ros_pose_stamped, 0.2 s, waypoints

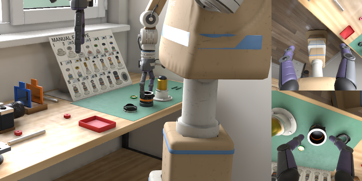R 106 -575 60, 0 0 -100, 43 90 0, 73, tips 0 -45 146, 0 44 147. L 347 -13 351, 0 0 -100, 0 -100 0, 126, tips 0 75 146, 0 -74 147. Base. Camera 260 1179 546, -6 -96 -26, -100 5 3
right_pose: {position: {x: 0.1060, y: -0.5748, z: 0.0598}, orientation: {x: -0.221, y: -0.975, z: -0.001, w: 0.001}}
right_gripper: {position: 0.0727}
right_thumb: {thumb_x: 0.0000, thumb_y: -0.0453, thumb_z: 0.1461}
right_index: {index_x: 0.0000, index_y: 0.0441, index_z: 0.1468}
left_pose: {position: {x: 0.3470, y: -0.0129, z: 0.3512}, orientation: {x: -1.000, y: 0.000, z: 0.000, w: 0.000}}
left_gripper: {position: 0.1261}
left_thumb: {thumb_x: 0.0000, thumb_y: 0.0746, thumb_z: 0.1460}
left_index: {index_x: 0.0000, index_y: -0.0740, index_z: 0.1466}
base: {forward: 0.0000, left: 0.0000, turn_left: 0.000}

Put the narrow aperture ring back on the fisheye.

right_pose: {position: {x: 0.1064, y: -0.5747, z: 0.0374}, orientation: {x: -0.222, y: -0.975, z: 0.000, w: 0.001}}
right_gripper: {position: 0.0729}
right_thumb: {thumb_x: 0.0000, thumb_y: -0.0456, thumb_z: 0.1461}
right_index: {index_x: 0.0000, index_y: 0.0441, index_z: 0.1469}
left_pose: {position: {x: 0.3470, y: -0.0130, z: 0.3511}, orientation: {x: -1.000, y: 0.000, z: 0.001, w: 0.000}}
